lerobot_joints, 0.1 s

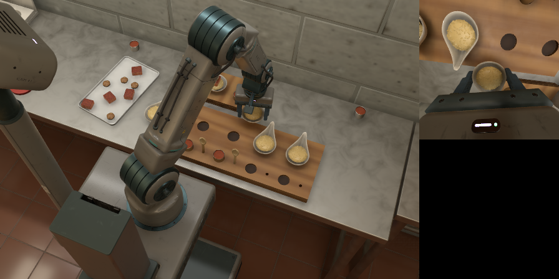R joints 26 31 9 122 -11 27 -21, 465 -133 79, 1 -1 -100, -23 97 -1, 71. Torso joints 555. Base. Camera -364 -349 1279, 49 22 -85, 39 -92 -1
{"j1.pos": 25.5, "j2.pos": 30.7, "j3.pos": 8.9, "j4.pos": 121.7, "j5.pos": -10.7, "j6.pos": 27.4, "j7.pos": -21.4, "grip.pos": 65, "t1.pos": 554.8, "forward.pos": 0.0, "left.pos": 0.0, "turn_left.pos": 0.0}

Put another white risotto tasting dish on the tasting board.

{"j1.pos": 22.6, "j2.pos": 26.3, "j3.pos": 6.8, "j4.pos": 130.8, "j5.pos": -8.3, "j6.pos": 22.8, "j7.pos": -13.9, "grip.pos": 61, "t1.pos": 554.8, "forward.pos": -0.1, "left.pos": 0.0, "turn_left.pos": 0.0}
